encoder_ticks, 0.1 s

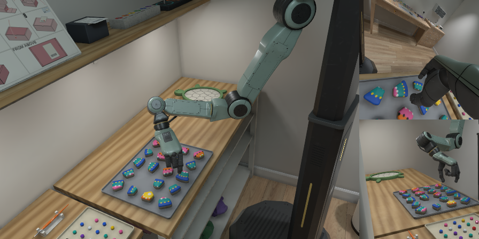R joints -44 23 80 39 -110 -94, 343 419 101, -1 0 -100, -86 50 1, 34, tips 20 20 149, 20 92 150, 8 53 90, -14 48 80. Torso joints 751. Base. Camera -294 1056 893, 57 -62 -53, -77 -63 -9
1544,2310,2962,2489,793,983,34,20,20,149,20,92,150,8,53,90,-14,48,80,751,0,0,2048

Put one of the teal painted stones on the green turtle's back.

1496,2367,2826,2468,818,869,34,20,20,149,20,93,150,8,53,90,-14,48,80,751,0,0,2048
